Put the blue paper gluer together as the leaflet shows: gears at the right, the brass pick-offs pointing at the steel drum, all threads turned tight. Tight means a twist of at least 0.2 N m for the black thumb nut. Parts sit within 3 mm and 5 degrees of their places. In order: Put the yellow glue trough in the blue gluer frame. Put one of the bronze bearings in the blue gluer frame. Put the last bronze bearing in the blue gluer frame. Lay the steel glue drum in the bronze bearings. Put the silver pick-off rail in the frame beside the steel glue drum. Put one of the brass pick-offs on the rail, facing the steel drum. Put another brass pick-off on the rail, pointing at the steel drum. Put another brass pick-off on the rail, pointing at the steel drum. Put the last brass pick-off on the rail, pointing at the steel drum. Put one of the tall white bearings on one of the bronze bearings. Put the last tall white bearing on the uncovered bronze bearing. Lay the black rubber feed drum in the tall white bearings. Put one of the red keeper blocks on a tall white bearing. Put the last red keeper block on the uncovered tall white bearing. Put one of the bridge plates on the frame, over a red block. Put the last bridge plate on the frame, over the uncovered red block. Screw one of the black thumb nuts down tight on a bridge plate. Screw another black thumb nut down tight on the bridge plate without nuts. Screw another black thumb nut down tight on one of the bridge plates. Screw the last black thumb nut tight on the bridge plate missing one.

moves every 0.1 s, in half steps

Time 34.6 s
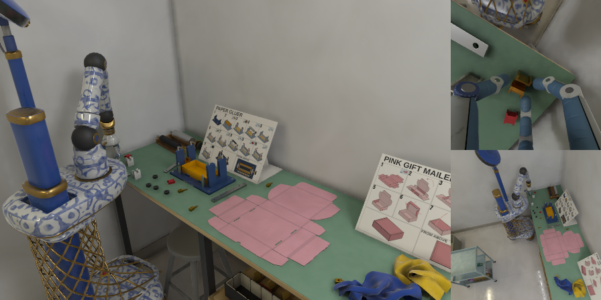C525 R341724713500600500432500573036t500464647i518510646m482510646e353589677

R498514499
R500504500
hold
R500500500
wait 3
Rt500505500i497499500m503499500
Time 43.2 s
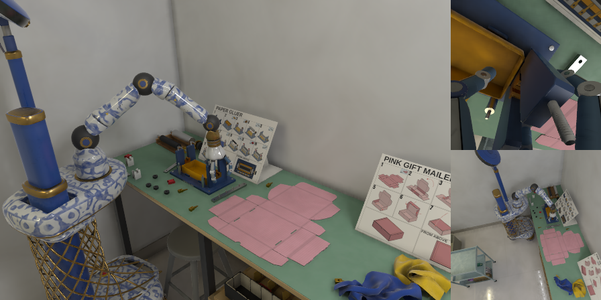C525 R481714638506600497568494427089t500442647i543525647m458524647e410607647

Rt500503500
R500490500t500504500
R500478500t500504500
R499452504t500504500
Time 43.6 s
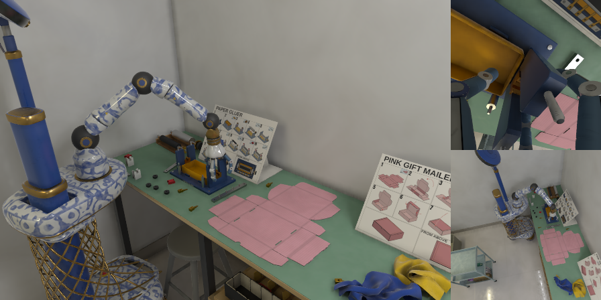C525 R481710638506600497568494427089t500446647i545526647m455526647e409606647

R497422510500498500500
R491404523500492500500
R484398536499486502500
R476416561499478502500
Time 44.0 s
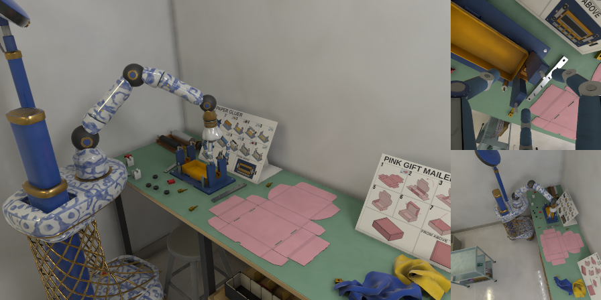C525 R479690644506600497573493432088t500448647i545526647m455526647e401597648

R465448590502470501500
R456474613502462501500
R451488623500458500500
R449496629500456500500
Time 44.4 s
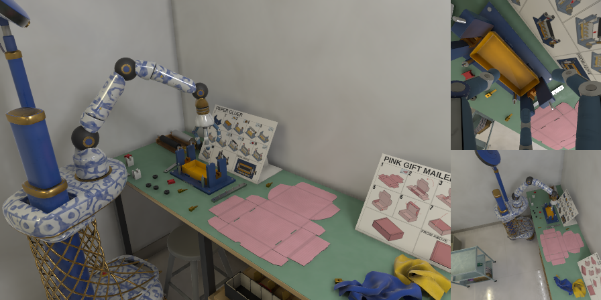C525 R469685668507600499589493456088t500448647i545526647m455526647e392591653

R449500629500456500500
R451500627500456500500
R449504629500458500500
R449514629501458498500
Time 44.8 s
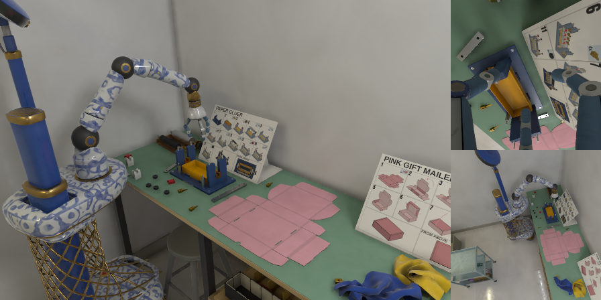C525 R459686696508600501599492487088t500448647i545526647m455526647e387592662

R449526626501458498500
R451534623501458498500
R451536623501456498500
R451538623501458498500
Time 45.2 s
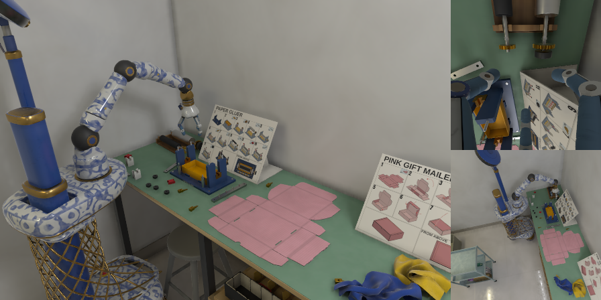C525 R448693724508600503598491519088t500448647i545526647m455526647e386598672

R451540623501458498500
R451540623502458497500
R450540624502458497500
R453540617501460496500
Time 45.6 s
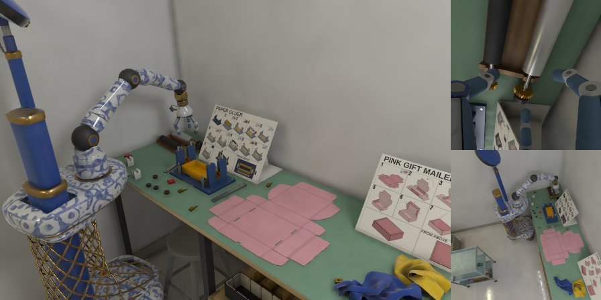C525 R439700747508599505589490545088t500448647i545526647m455526647e385610685

R459540606501464496500
R467534580502472497500
R481526550501482498500
R492514524
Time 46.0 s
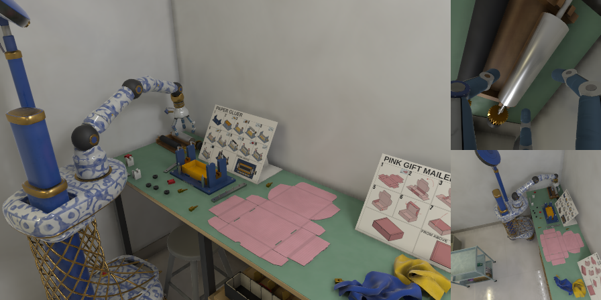C525 R432708765509599507577489563088t500448647i545526647m455526647e384625695

R499506509503498500500
hold
hold
R501500498
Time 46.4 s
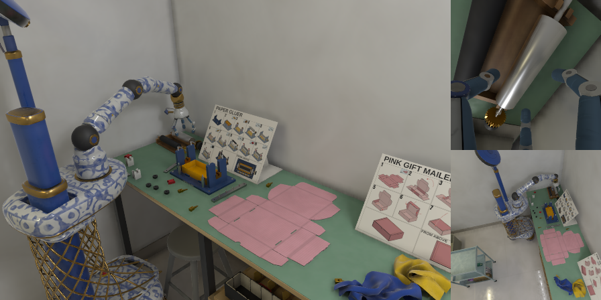C525 R432708766509599508577488563088t500448647i545526647m455526647e384625695

R503504500
R506510499499500502500
R506524499
R504538501
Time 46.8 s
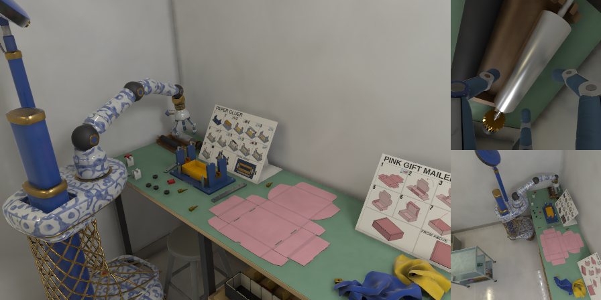C525 R433711766508599507577489563088t500448647i545526647m455526647e385628695

R503544502
R505542504
R503528502
R502514501
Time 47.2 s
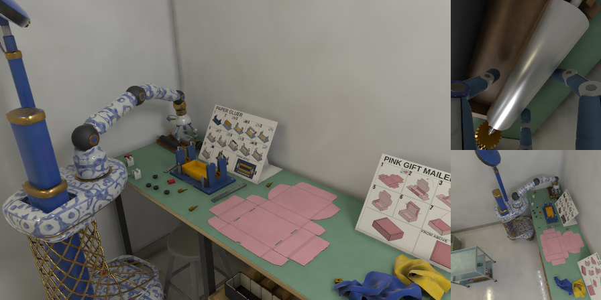C525 R433720766508599507577489563088t500448647i545526647m455526647e386633697

R500504500
R500502500
hold
hold
Rt500511500i491494500m509495500
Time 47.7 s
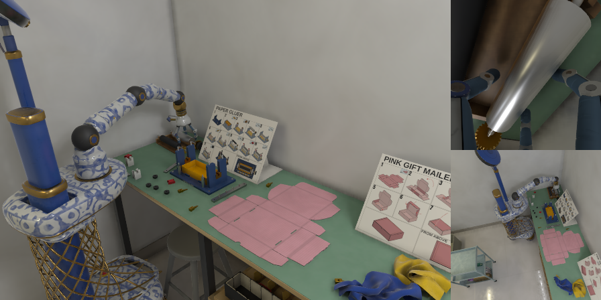C525 R433720767508599507577489563088t500448647i545526647m455526647e386634697

Rt500519501i486491500m514492500
Rt500518501i486492500m514492500
Rt500518500
Rt500520498i491494499m508495499
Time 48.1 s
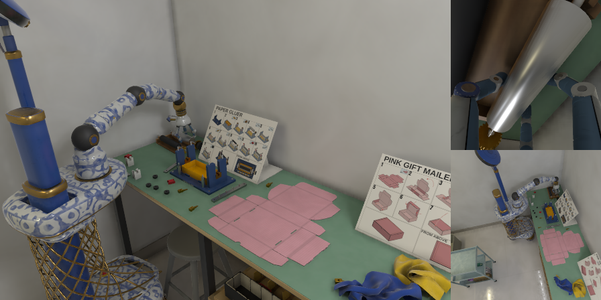C525 R433720766508599507577489563062t500461649i533521647m467520647e386634697

Rt500520497i489491497m510492497
Ri487486496m513487496
Ri488483495m513483495
Ri489480494m511481494
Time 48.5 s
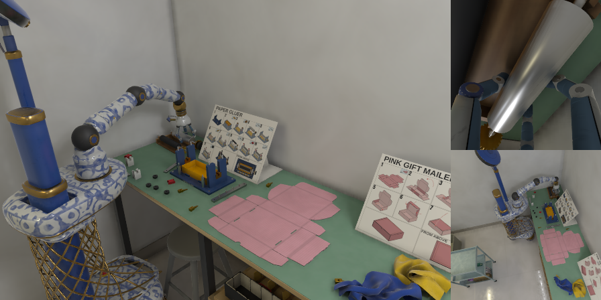C525 R433720766508599507577489563055t500462650i528520647m472520647e386634697

Ri492480494m509480494
hold
hold
R498484499
